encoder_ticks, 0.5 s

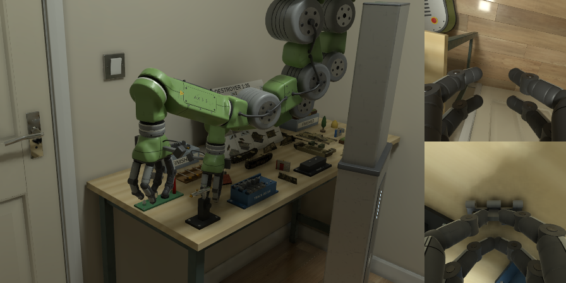R joints -59 -1 37 56 148 105 -80, 307 192 27, 2 8 -100, 27 -96 -8, 6, tips 18 -13 146, 18 10 146, -18 4 146, -18 -6 146. L joints 60 -20 76 55 57 -145 -98, 283 544 191, 0 0 -100, 10 100 0, 29, tips 18 22 146, 18 -23 147, -18 -22 146, -18 22 146. Torso joints 804. Base. Camera -281 1338 658, 43 -84 -33, -88 -47 3
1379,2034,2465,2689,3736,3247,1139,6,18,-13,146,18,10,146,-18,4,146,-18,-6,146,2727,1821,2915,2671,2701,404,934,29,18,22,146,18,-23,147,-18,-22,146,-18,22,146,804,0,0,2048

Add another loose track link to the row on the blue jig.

1378,2000,2553,2724,3671,3374,1077,0,18,3,138,18,-13,134,-18,-21,132,-18,17,133,2727,1821,2915,2671,2701,404,934,29,18,21,146,18,-22,147,-18,-22,146,-18,22,146,804,0,0,2048
